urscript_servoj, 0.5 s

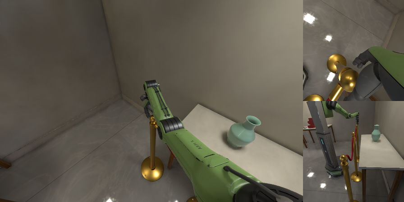R joints 54 0 46 -100 -25, 611 -175 953, -54 -26 -80, 72 34 -60, 96, tips 15 -9 124, 23 103 125, 7 102 125, -10 40 66. Torso joints 785. Base. Camera 130 -24 1547, 71 -21 -67, -28 -96 0
servoj([0.9461, 0.0065, 0.7953, -1.7404, -0.4440])
rq_move(0)
set_thumb([0.015, -0.009, 0.124])
set_index([0.023, 0.103, 0.125])
set_middle([0.007, 0.102, 0.125])
set_ring([-0.010, 0.040, 0.066])
set_torso([0.785])
set_base([0.000, 0.000, 0.0000])

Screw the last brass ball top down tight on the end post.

servoj([0.8388, -0.0458, 1.0108, -1.8519, -1.5484])
rq_move(2)
set_index([0.024, 0.103, 0.125])
set_middle([0.006, 0.102, 0.126])
